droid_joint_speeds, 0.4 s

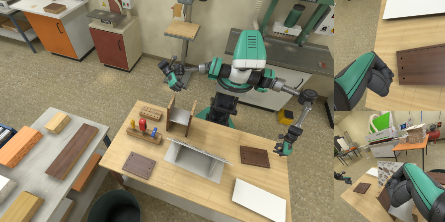R joints 75 70 -16 80 122 -84 22, 508 -360 403, -5 83 -55, 98 15 15, 0, tips 21 44 80, 17 48 124, 6 44 74, -10 40 66, -22 39 60. L joints 125 67 -116 92 -93 69 -119, 572 366 92, -19 -29 -94, -81 -50 32, 0, tips 21 -43 81, 18 -45 124, 6 -44 74, -10 -40 66, -22 -39 60. Torso joints 176. Base. Camera 1310 -228 1209, -58 -18 -80, -33 94 3

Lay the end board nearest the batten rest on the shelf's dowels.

[0.25, -0.31, -0.28, 0.42, -0.32, 0.24, 0.27, 1.00, 0.000, 0.000, 0.000, 0.000, 0.000, 0.000, 0.000, 0.000, 0.000, 0.000, 0.000, 0.000, 0.000, 0.000, 0.000, 0.00, 0.15, -0.03, 0.09, 0.01, 0.02, 0.06, 1.00, 0.000, 0.000, 0.000, 0.000, 0.000, 0.000, 0.000, 0.000, 0.000, 0.000, 0.000, 0.000, 0.000, 0.000, 0.000, -0.003, 0.000, 0.000, 0.000]
